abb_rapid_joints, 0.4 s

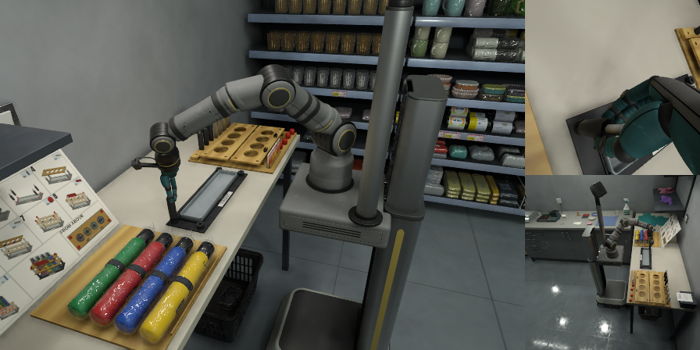R joints -51 43 -27 80 1 61 93, 491 234 941, -15 30 -94, 43 -83 -34, 17, tips 10 24 104, 17 55 105, 3 53 104. Torso joints 580. Base. Camera -43 964 1524, 28 -82 -51, -95 -31 -2
MoveAbsJ [-50.8,42.9,-26.5,80.0,0.7,61.2,92.9], vmax, fine, tool0;
g_MoveTo 17.1;
Set_thumb [9.8,24.3,103.8];
Set_index [17.4,54.9,104.9];
Set_middle [3.3,53.1,104.3];
Set_torso [580.0];
Set_base [0.0,0.0,0.0];

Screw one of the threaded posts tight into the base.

MoveAbsJ [-51.2,50.9,-31.7,68.5,12.2,78.2,131.4], vmax, fine, tool0;
g_MoveTo 2.1;
Set_thumb [17.9,47.9,94.8];
Set_index [16.7,40.4,99.9];
Set_middle [4.1,47.3,102.6];
Set_base [0.1,0.1,0.0];
